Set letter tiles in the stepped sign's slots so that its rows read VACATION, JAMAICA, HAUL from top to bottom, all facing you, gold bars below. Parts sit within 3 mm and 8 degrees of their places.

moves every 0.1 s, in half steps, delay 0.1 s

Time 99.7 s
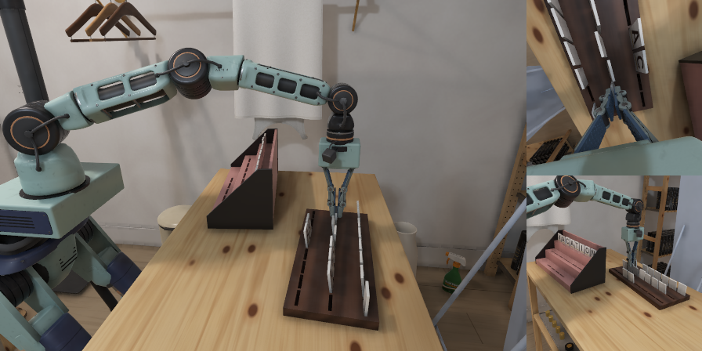C523 R545604441501600496402502521004e458519450

R498456500500496500500
R496436502500492500500
R489414515500484502500
R480406529500476502500
R467410548500462502500
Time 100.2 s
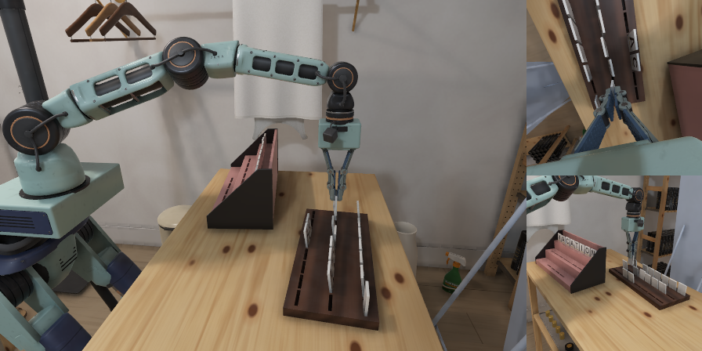C523 R544590442501600496401502515004e456512450

R458422561500450502500e459438541
R453434572500436504500
R449444578500426504500
R446452582502418504500
R446460582502414504500
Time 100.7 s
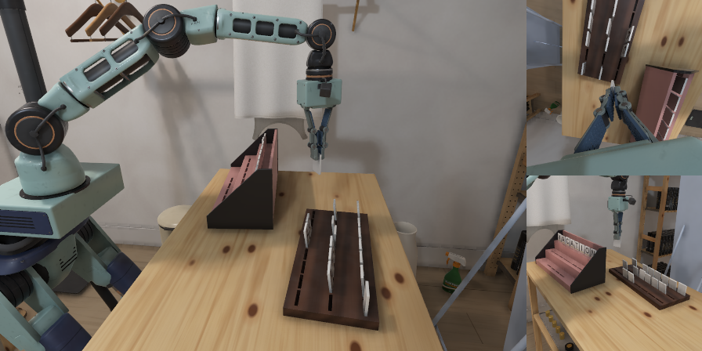C523 R533569459502600497407501463004e444494460

R448468580500412504500
R449474578500410504500
R449478576502410502500
R451482576502410502500
R451486576502412502500
